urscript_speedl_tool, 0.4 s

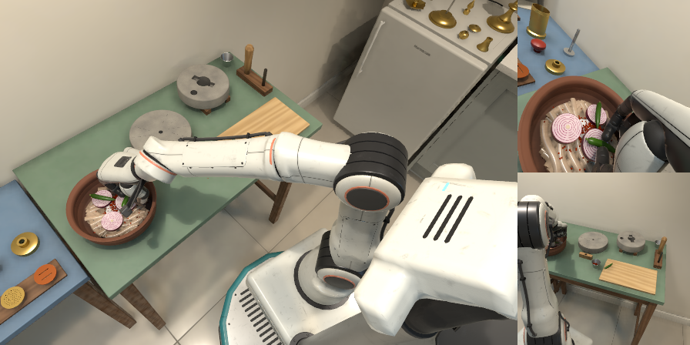R -263 847 429, 1 100 0, -89 1 45, 2, tips 24 50 155, 26 83 156, 9 64 89, -14 61 79, -31 59 72. Base. Camera 886, 9 84 53, 99 -11 0

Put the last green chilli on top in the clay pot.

speedl(in_tool([0.000, 0.000, -0.002, 0.00, 0.00, 0.00]), a=5)
rq_move(238)
set_thumb([0.000, -0.012, 0.001])
set_index([-0.003, 0.014, 0.000])
set_middle([0.000, -0.002, 0.019])
set_ring([0.001, -0.006, 0.014])
set_little([-0.001, -0.004, 0.011])
set_base([0.000, 0.000, 0.000])
